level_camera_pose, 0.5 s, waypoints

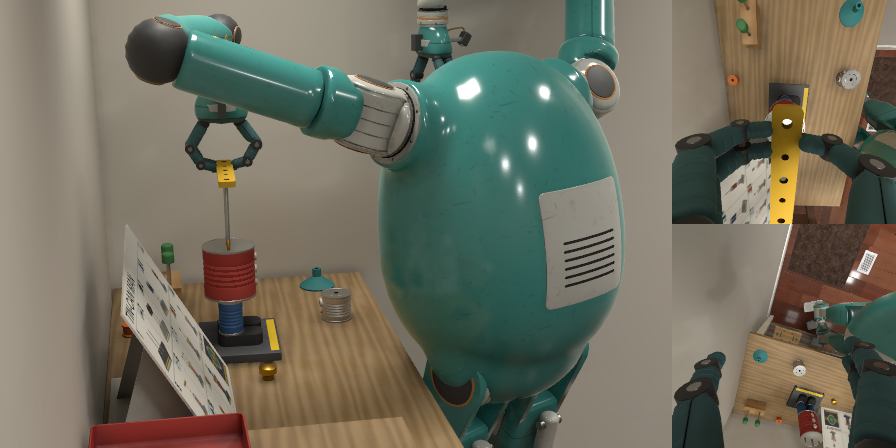R 183 365 2164, 1 100 1, 49 0 -87, 126, tips 0 -75 146, 12 74 147, -12 74 147. L -204 436 1900, -2 100 3, 99 1 13, 22, tips 0 22 128, 12 -17 130, -12 -17 130. Base. Camera 745, 0 27 96, 100 2 0
R546591791501600501549500413126t500500500i500500500m500500500 L449609725498600503599501513022t500500500i500500500m500500500 B500500500

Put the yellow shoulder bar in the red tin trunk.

L449625725498600503599501513009t500488494i500511495m500511495
